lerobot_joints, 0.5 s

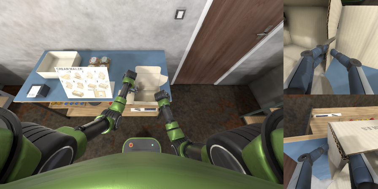R joints -14 -3 94 -33 -79 -70, 515 -158 826, 35 21 -92, -10 98 18, 4, tips 0 -12 144, 12 10 146, -12 9 145. L joints -16 21 70 -19 -97 -76, 576 67 854, 0 -35 -94, 1 94 -35, 0, tips 0 6 143, 12 -8 147, -12 -8 146. Torso joints 709. Base. Head 0 62. Camera 96 0 1696, 47 0 -88, 0 -100 0
{"right_j1.pos": -13.8, "right_j2.pos": -3.1, "right_j3.pos": 94.1, "right_j4.pos": -33.2, "right_j5.pos": -78.8, "right_j6.pos": -69.5, "right_grip.pos": 3, "right_thumb_x.pos": 0.0, "right_thumb_y.pos": -11.5, "right_thumb_z.pos": 144.3, "right_index_x.pos": 11.5, "right_index_y.pos": 10.0, "right_index_z.pos": 146.1, "right_middle_x.pos": -11.5, "right_middle_y.pos": 8.7, "right_middle_z.pos": 144.8, "left_j1.pos": -16.0, "left_j2.pos": 21.3, "left_j3.pos": 70.4, "left_j4.pos": -19.1, "left_j5.pos": -96.6, "left_j6.pos": -76.0, "left_grip.pos": 0, "left_thumb_x.pos": 0.0, "left_thumb_y.pos": 6.2, "left_thumb_z.pos": 143.5, "left_index_x.pos": 11.5, "left_index_y.pos": -8.0, "left_index_z.pos": 146.5, "left_middle_x.pos": -11.5, "left_middle_y.pos": -7.8, "left_middle_z.pos": 146.3, "t1.pos": 709.3, "forward.pos": 0.0, "left.pos": 0.0, "turn_left.pos": 0.0, "pan.pos": 0.0, "tilt.pos": 61.9}

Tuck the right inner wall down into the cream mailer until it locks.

{"right_j1.pos": -13.7, "right_j2.pos": -3.2, "right_j3.pos": 94.2, "right_j4.pos": -33.0, "right_j5.pos": -78.7, "right_j6.pos": -69.6, "right_grip.pos": 0, "right_thumb_x.pos": 0.0, "right_thumb_y.pos": 6.6, "right_thumb_z.pos": 136.2, "right_index_x.pos": 11.5, "right_index_y.pos": -3.3, "right_index_z.pos": 140.2, "right_middle_x.pos": -11.5, "right_middle_y.pos": -10.7, "right_middle_z.pos": 134.4, "left_j1.pos": -16.1, "left_j2.pos": 21.3, "left_j3.pos": 70.5, "left_j4.pos": -19.1, "left_j5.pos": -96.8, "left_j6.pos": -76.0, "left_grip.pos": 11, "left_thumb_x.pos": 0.0, "left_thumb_y.pos": 17.3, "left_thumb_z.pos": 144.4, "left_index_x.pos": 11.5, "left_index_y.pos": -18.2, "left_index_z.pos": 147.1, "left_middle_x.pos": -11.5, "left_middle_y.pos": -17.9, "left_middle_z.pos": 146.9, "t1.pos": 709.0, "forward.pos": 0.1, "left.pos": 0.0, "turn_left.pos": 0.0, "pan.pos": 0.0, "tilt.pos": 61.9}
